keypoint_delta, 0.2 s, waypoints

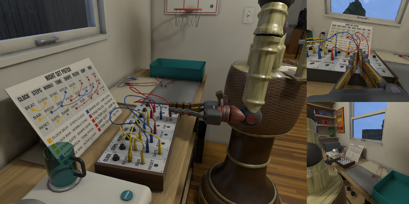R 79 365 723, -97 1 23, 23 -18 96, 6. Base. Camera 1318, 0 42 91, 100 0 0

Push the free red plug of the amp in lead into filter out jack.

R500506500502497506499499494 B500500500
